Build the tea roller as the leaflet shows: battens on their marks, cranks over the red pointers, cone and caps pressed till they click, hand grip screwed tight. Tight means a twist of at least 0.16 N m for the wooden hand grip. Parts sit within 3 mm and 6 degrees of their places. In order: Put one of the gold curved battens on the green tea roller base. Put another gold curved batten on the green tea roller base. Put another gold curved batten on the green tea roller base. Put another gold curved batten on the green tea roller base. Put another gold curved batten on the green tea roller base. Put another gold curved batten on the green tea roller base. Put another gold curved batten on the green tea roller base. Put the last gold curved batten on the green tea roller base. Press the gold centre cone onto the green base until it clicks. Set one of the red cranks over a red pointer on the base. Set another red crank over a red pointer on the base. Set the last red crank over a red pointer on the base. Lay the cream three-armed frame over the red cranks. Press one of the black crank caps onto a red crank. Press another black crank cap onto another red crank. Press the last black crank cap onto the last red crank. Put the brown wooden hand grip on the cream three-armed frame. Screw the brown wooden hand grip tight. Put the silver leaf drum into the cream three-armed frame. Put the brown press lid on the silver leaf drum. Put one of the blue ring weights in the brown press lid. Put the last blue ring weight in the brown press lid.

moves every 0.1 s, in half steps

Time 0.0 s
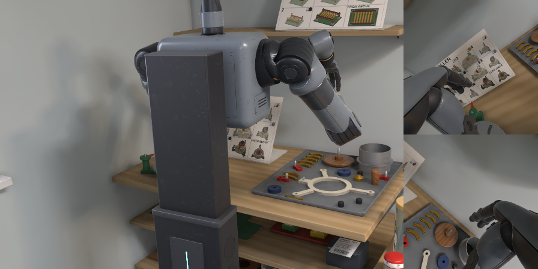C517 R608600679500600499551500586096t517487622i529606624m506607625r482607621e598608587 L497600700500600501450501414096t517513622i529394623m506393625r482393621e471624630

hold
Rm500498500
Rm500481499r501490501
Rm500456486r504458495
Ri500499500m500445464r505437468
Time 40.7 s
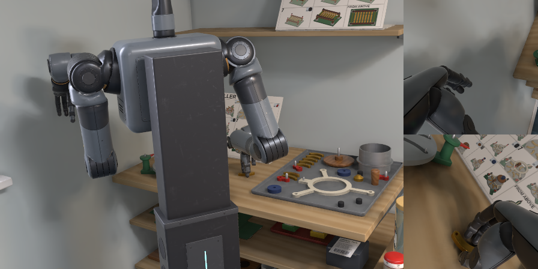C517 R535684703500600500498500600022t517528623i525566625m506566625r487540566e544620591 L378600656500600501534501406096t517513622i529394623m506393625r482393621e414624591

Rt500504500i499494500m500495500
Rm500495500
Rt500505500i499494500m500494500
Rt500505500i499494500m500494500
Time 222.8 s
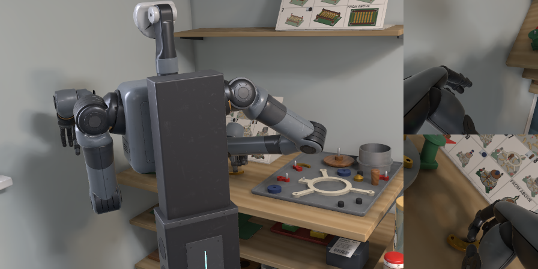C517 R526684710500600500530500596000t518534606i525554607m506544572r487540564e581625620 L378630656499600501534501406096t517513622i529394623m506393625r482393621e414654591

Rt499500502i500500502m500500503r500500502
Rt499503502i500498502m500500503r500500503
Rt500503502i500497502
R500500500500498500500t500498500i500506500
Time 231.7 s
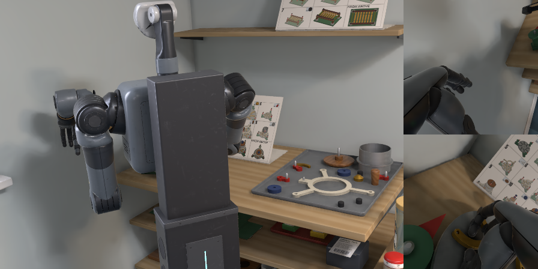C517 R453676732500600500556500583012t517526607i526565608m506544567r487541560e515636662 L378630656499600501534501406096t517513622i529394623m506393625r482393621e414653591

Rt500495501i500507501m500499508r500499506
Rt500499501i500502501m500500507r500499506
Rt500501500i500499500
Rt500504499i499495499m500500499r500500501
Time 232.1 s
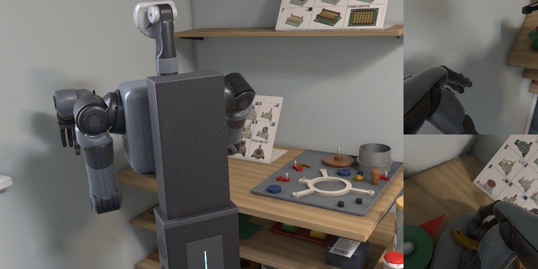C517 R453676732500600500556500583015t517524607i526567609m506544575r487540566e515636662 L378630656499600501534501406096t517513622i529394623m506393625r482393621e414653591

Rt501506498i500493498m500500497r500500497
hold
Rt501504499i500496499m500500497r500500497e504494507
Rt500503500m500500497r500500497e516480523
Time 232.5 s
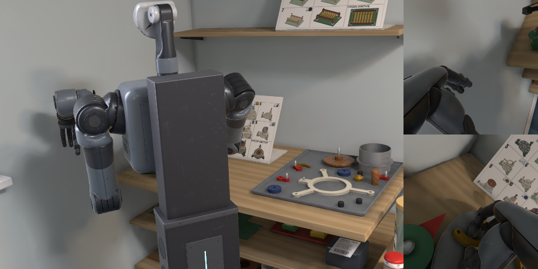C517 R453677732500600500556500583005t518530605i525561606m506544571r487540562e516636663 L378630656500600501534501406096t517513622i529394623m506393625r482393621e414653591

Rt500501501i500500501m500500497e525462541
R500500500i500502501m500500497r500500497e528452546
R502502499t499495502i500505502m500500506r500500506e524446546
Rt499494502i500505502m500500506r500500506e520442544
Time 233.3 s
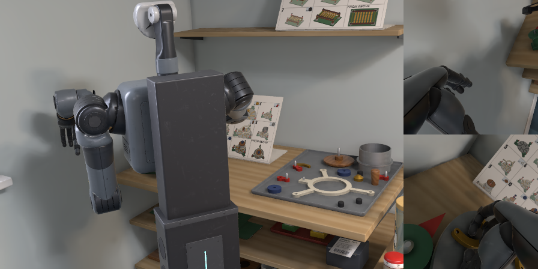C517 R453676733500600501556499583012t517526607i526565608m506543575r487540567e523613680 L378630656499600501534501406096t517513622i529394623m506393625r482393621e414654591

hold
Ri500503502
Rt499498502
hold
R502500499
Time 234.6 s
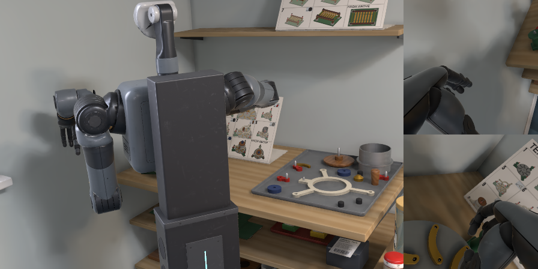C517 R479663742501600499519500598012t517527608i526566609m506543575r487540567e552599678 L378630656500600501534501406096t517513622i529394623m506393625r482393621e414653591

R598474520499450503500
R599476517499448503500
R601480513499446503500
R602480511499446503500
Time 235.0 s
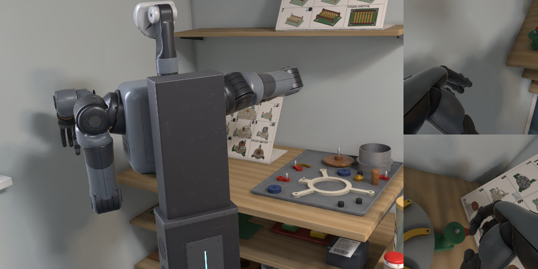C517 R501658746500600499479501598012t517527608i526566609m506543575r487540567e571586666 L378630656500600501534501406096t517513622i529394623m506393625r482393621e414654591

R602480506499446503500
R594480504501448502500
R584482502501454502500
R579486500500458500500
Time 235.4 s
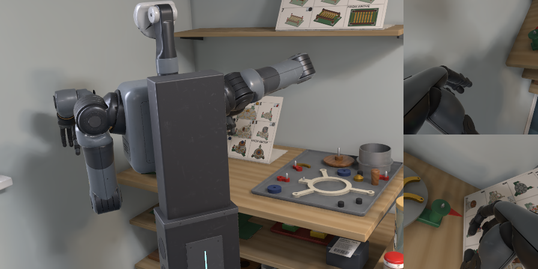C517 R521654746500600499444501583012t517527608i526566609m506543575r487540567e579574656 L378630656500600501534501406096t517513622i529394623m506393625r482393621e414654591

R576488495500460500500
R574488491500460500500
R578488489497456499500
R585486486497448499500
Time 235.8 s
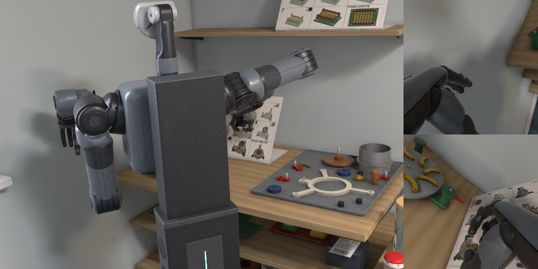C517 R538651744501600500421501561012t517527608i526566609m506543575r487540567e581569653 L378630656500600501534501406096t517513622i529394623m506393625r482393621e414654591

R591486480498444501500
R595486474498442501500
R594488468498442501500
R592490464496442502500
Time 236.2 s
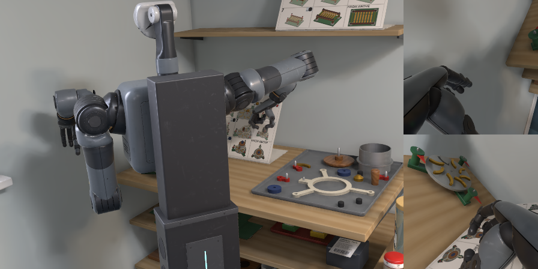C517 R559648738500600501403500523012t517527608i526566609m506543575r487540567e581571653 L378630656500600501534501406096t517513622i529394623m506393625r482393621e414654591

R593490462496442502500
R591492458497440499500
R589494454497440499500
R586498449497442499500
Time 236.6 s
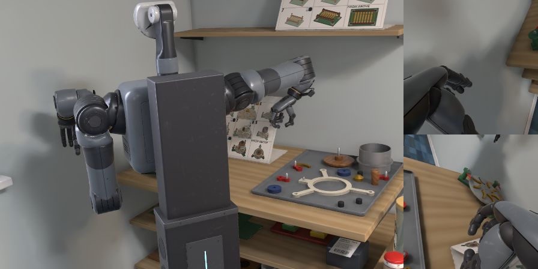C517 R578646729499600501402499479012t517527608i526566609m506543575r487540567e580575656 L378630656499600501534501406096t517513622i529394623m506393625r482393621e414654591

R583502446496446497500
R575506448496452497500
R560510456495460498500
R542516467495474498500
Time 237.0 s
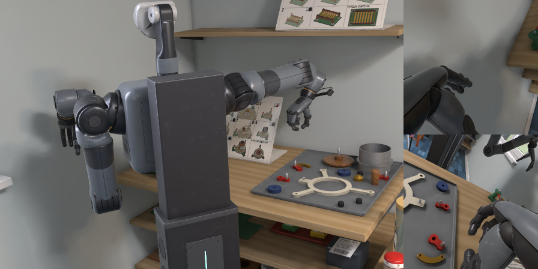C517 R593647719499600500414500449012t517527608i526566609m506543575r487540567e579579658 L378630656499600501534501406096t517513622i529394623m506393625r482393621e414654591

R523520479496486497500
R510514488
hold
hold
hold
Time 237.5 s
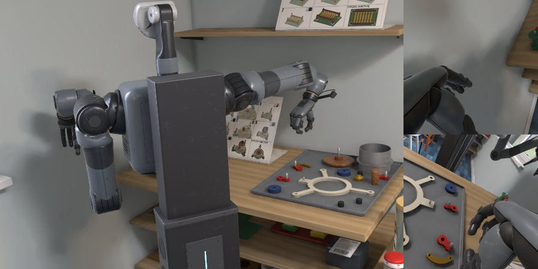C517 R595650717500600499416500445012t517527608i526566609m506543575r487540567e579580658 L378630656499600501534501406096t517513622i529394623m506393625r482393621e414654591

R500502500 L500502500
R500510500e497506504 L500510500e500510500
R500522500e499520503 L500524500e501524502
R500536500e500536500 L500538500e500536500
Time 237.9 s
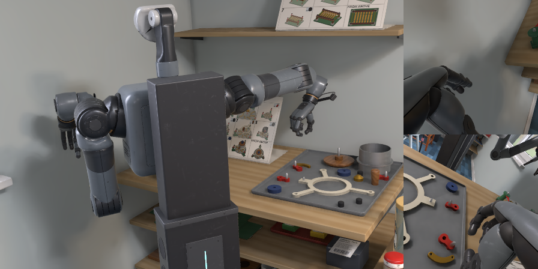C517 R595653717501600499416500445012t517527608i526566609m506543575r487540567e578582658 L378634656499600501534501406096t517513622i529394623m506393625r482393621e414656591

R500548500e498546501 L500548500e504542494
R500550500e499546503 L500550500e504544491
R500548500e498544501 L500546500e502542495
R499542498e500542500 L500540500e500540500
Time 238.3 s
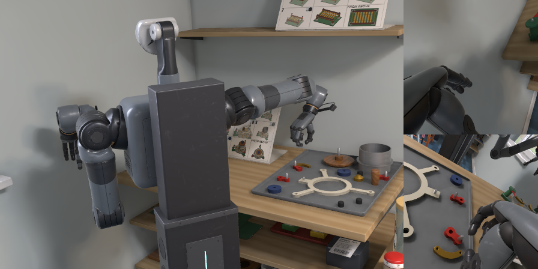C517 R595664717500600499416500446012t517527608i526566609m506543575r487540567e578592659 L378645656499600501534501406096t517513622i529394623m506393625r482393621e415665589

R499538498e500540500 L500538500e499540503
R500538500e500540500 L500540500e500540500
R500538500e500540500 L500538500e498540501
R500538500e500540500 L500540500e500540500
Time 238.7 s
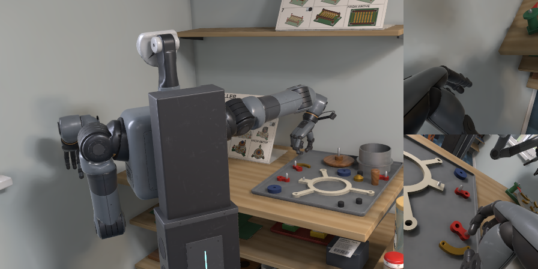C517 R595673717500600499416500445012t517527608i526566609m506543575r487540567e578601659 L378653656499600501534501406096t517513622i529394623m506393625r482393621e415674589

R498538501e500540500 L499540498e501540502
R498536501e500538500 L499536498e498540505
R500526500e501532497 L500524500e492536515
L500512500
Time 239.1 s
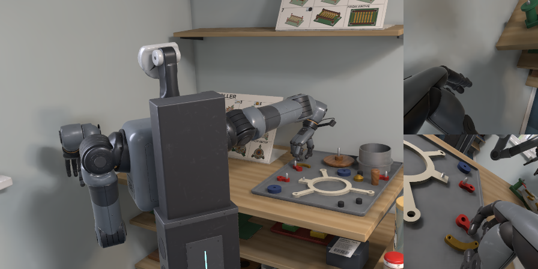C517 R595680718501600499416500445012t517527608i526566609m506543575r487540567e578609658 L378660656499600501534501406096t517513622i529394623m506393625r482393621e414683591

L500502500
R499500498
hold
R500502500
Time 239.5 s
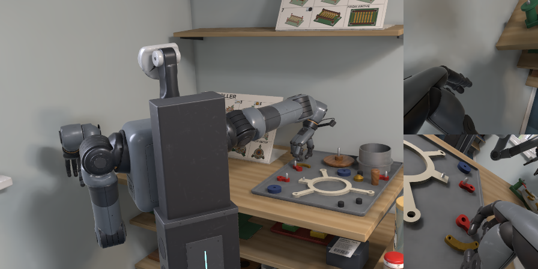C517 R595680717500600499416500445012t517527608i526566609m506543575r487540567e578609658 L378660656499600501534501406096t517513622i529394623m506393625r482393621e414683591

hold
R505508497501498502500
R510516497503494501500
R508524498
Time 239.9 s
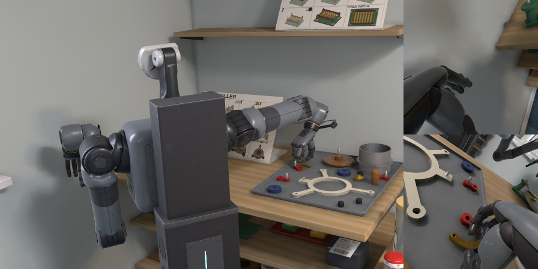C517 R596682717500600500418500443012t517527608i526566609m506543575r487540567e578611659 L378660656499600501534501406096t517513622i529394623m506393625r482393621e414683591

R502528499
R500524500500500500500
R500518500
hold
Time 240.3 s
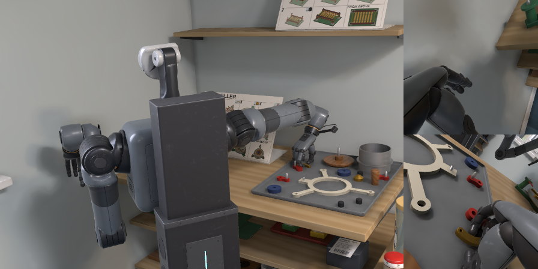C517 R597686717500600500418500443011t517527608i526565609m506543575r487540567e577613660 L378660656499600501534501406096t517513622i529394623m506393625r482393621e414683591

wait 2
Rt500501500i500498500
Rt500504500i500495500
hold
Rt500504500i500495500
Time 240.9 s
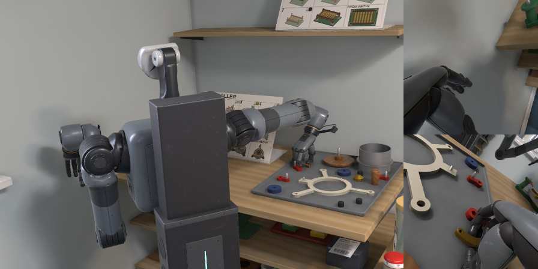C517 R596686717500600500418500443008t517529607i525562609m506543575r487540567e577613660 L378660656500600501534501406096t517513622i529394623m506393625r482393621e414683591

Rt500503500i500501500
hold
Rt500502500
R500504500t500503501
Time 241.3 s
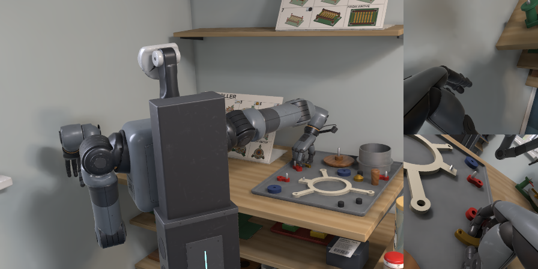C517 R597686717500600500418500443005t517532607i525562608m506543575r487540567e577613660 L378660656500600501534501406096t517513622i529394623m506393625r482393621e414683591

hold
Rt500503501
Rt500503500
R497498499t500503500
R497488499t500503500
R500480500t500503500
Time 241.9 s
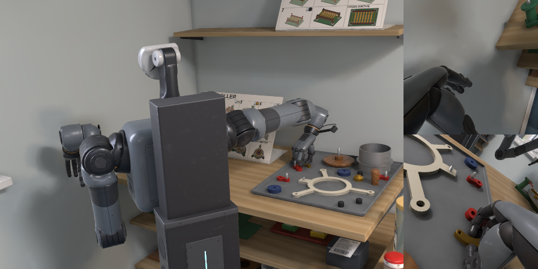C517 R596685717500600500418500443002t517535608i525563609m506543575r487540567e577613660 L378660656499600501534501406096t517513622i529394623m506393625r482393621e414683591

R499478498
R499476498t500502500
R500476500t500502500
R500484500t500503500
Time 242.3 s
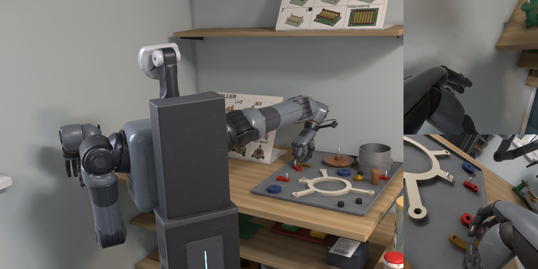C517 R596680717500600500418500443000t517537608i525563609m506543575r487540567e578610658 L378660656499600501534501406096t517513622i529394623m506393625r482393621e414683591

hold
R500498500t500503500
Rt500503500
Rt500499499i500499499
Rt501501498i500496498m500500498r500500498
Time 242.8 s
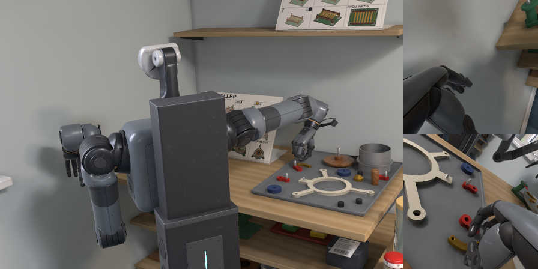C517 R596679717500600500418500443000t517541607i525562608m506543575r487540567e578610658 L378660656499600501534501406096t517513622i529394623m506393625r482393621e414683591

Rt500501500i500496500m500501500r500501500
Ri500496501r500500501
Ri500497501m500500501r500500501
Rt500492501i500500501
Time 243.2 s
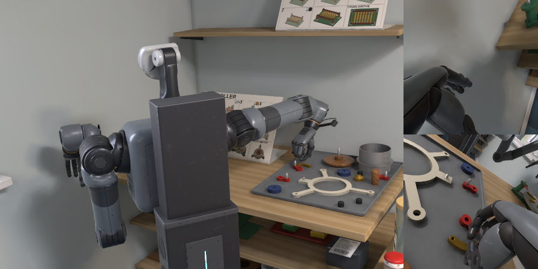C517 R596679717500600500418500443000t517542607i525558609m506544575r487540567e578610658 L378660656499600501534501406096t517513622i529394623m506393625r482393621e414683591

R500500500t500486500i501507500
R499502503t500487500
R499508503
R500514500
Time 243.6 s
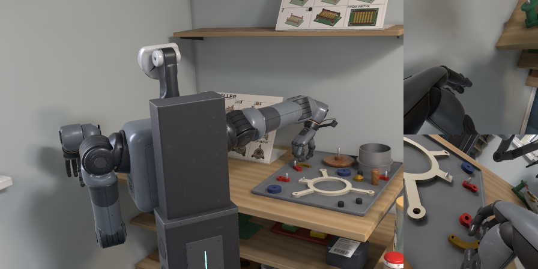C517 R596681717500600500418500443010t517528608i526565609m506544575r487540567e578611659 L378660656499600501534501406096t517513622i529394623m506393625r482393621e414683591

R500520500
R500522500
R500520500
R500516500
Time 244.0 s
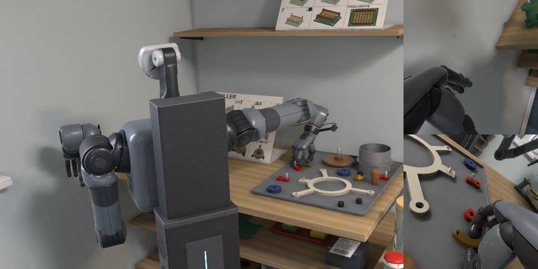C517 R596685717500600500418500443010t517528608i526565609m506544575r487540567e577613660 L378660656499600501534501406096t517513622i529394623m506393625r482393621e414683591

R500512500
R500510500
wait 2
Rt500502501i500499501
Rt500505500i500496500
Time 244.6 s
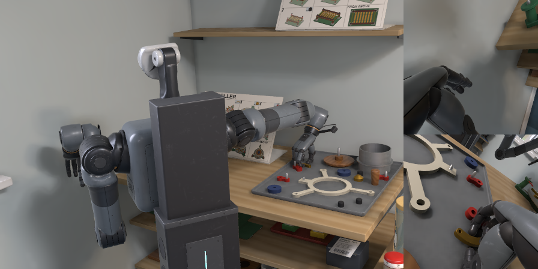C517 R596686717500600500418500443010t517528607i526565609m506544575r487540567e577614660 L378660656499600501534501406096t517513622i529394623m506393625r482393621e414683591

hold
Ri500495500 L500500500
Ri500498500
Ri500501500
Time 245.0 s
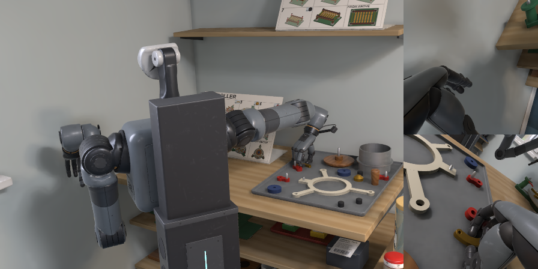C517 R596686717500600500418500443003t517533607i525561609m506544575r487540567e577614660 L378660656500600501534501406096t517513622i529394623m506393625r482393621e414683591

Rt500502500
Rt500502500
Rt500503501
R499502498
R499500498t500503501
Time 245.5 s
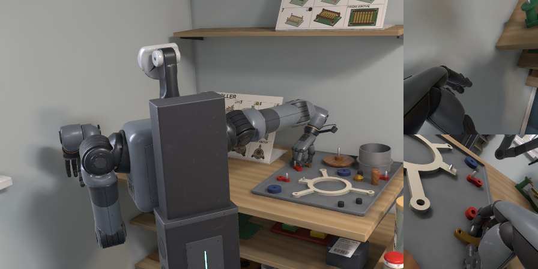C517 R596686717500600500418500443002t517535607i525562608m506544575r487540567e577614660 L378660656500600501534501406096t517513622i529394623m506393625r482393621e414683591

hold
Rt500503500
Rt500500499i500498499
Rt501503497i500495498m500500497r500500497
Rt501505497i499493497
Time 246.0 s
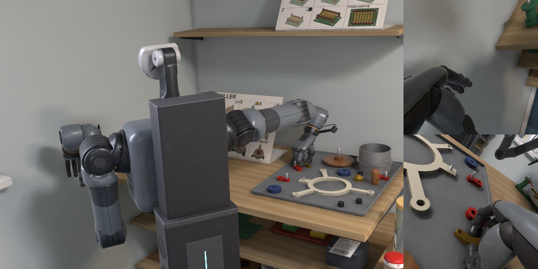C517 R596686717500600500418500443000t517536607i525561608m506544574r487540566e577614660 L378660656499600501534501406096t517513622i529394623m506393625r482393621e414683591

R500500500m500500497r500500497
R500494500t501506498m500500497r500500497
R500486500m500500497r500500497
R500480500m500500497r500500497
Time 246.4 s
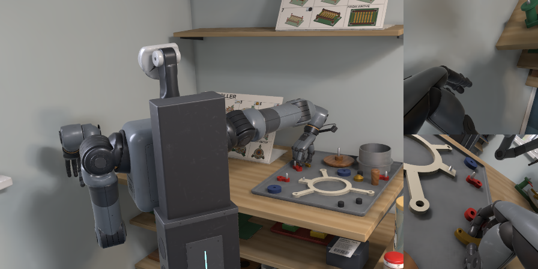C517 R596685717500600500418500443000t517537607i525561608m506544570r487540562e577613660 L378660656499600501534501406096t517513622i529394623m506393625r482393621e414683591

R500478500i500494497m500500497r500500497
R500476500
R500474500t501506497m500500497r500501497
R500482500
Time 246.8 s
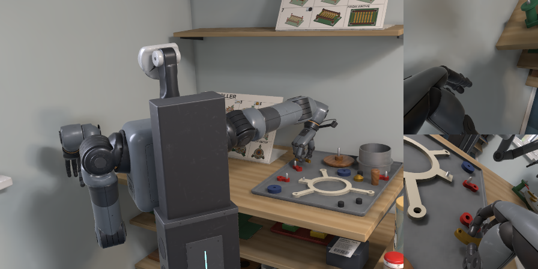C517 R597680717500600500418500443000t517537607i525561608m506544567r487541559e578611658 L378660656499600501534501406096t517513622i529394623m506393625r482393621e414683591

Rm500500497
Rm500501498r500501499
hold
R497498499
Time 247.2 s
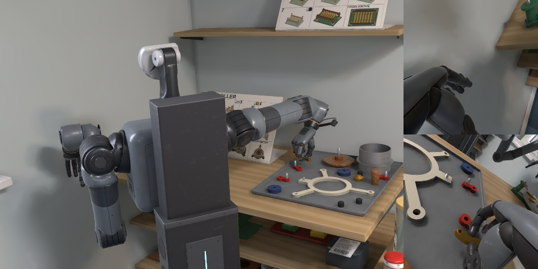C517 R596679717500600500418500443000t517537607i525561608m506545564r487542557e578610658 L378660656499600501534501406096t517513622i529394623m506393625r482393621e414683591

R490488498500502500500
R479478498
R458474497500508500500
R435472495500514500500
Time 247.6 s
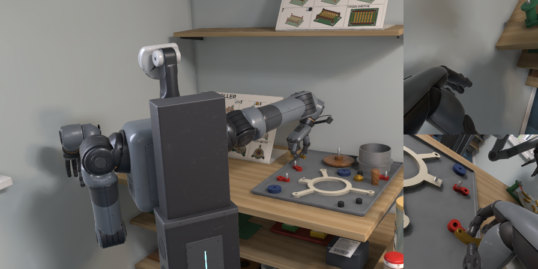C517 R590675717500600500415500447000t517537607i525561608m506545564r487542557e581606655 L378660656499600501534501406096t517513622i529394623m506393625r482393621e414683591

R415472492498518501500
R401476490499522503500
R394480491501526502500
R393482492501528502500
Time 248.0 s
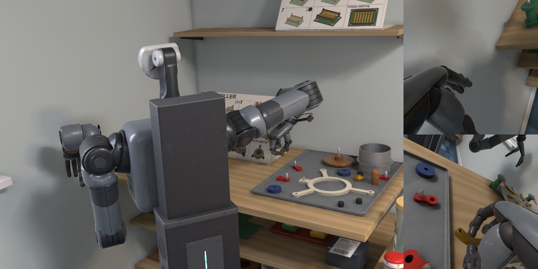C517 R568670716500600500407501462000t517537607i525561608m506545564r487542557e584596647 L378660656499600501534501406096t517513622i529394623m506393625r482393621e414683591

R391484493499528503500
R391486493498530501500
R391488493500530500500
R391488493501528502500
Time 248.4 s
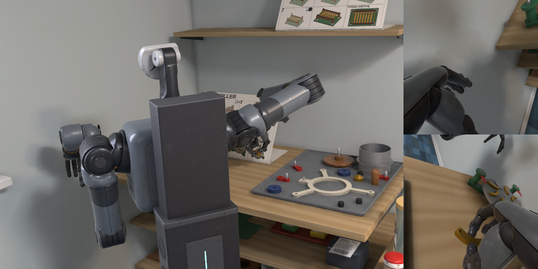C517 R544667714501600500401501483000t517537607i525561608m506545564r487542557e584589642 L378660656499600501534501406096t517513622i529394623m506393625r482393621e414683591

R391488493501528502500
R391490493501530502500
R391494493501530502500
R391494493501530502500
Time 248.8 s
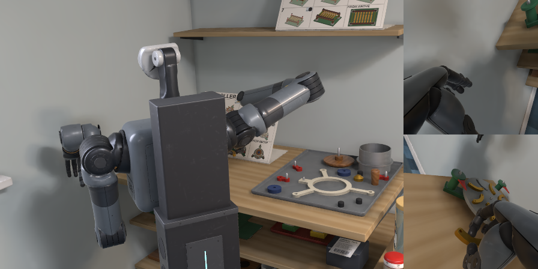C517 R521666712500600500400500505000t517537607i525561608m506545564r487542557e584587641 L378660656499600501534501406096t517513622i529394623m506393625r482393621e414683591

R391496493501530502500
R390496496501530502500
R390496496501528502500e493532535
R389496494503528501500e487540545
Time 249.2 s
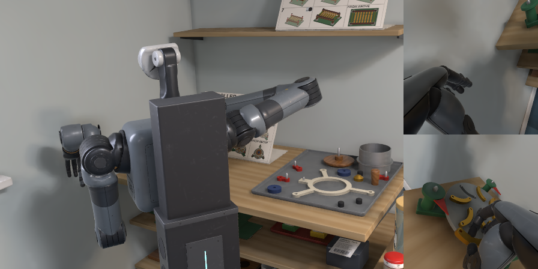C517 R497665711500600499404501527000t517537607i525561608m506545564r487542557e583592646 L378660656499600501534501406096t517513622i529394623m506393625r482393621e414683591

R387498495503528501500e484548551
R388502492501530502500
R389502494503530501500
R392506495503528501500
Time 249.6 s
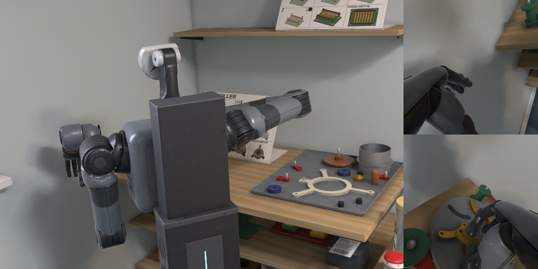C517 R473666709500600499412501547000t517537607i525561608m506545564r487542557e578605659 L378660656499600501534501406096t517513622i529394623m506393625r482393621e414684591

R400510497503524501500
R413516497503520501500
R438520498503514501500
R462520499503508501500
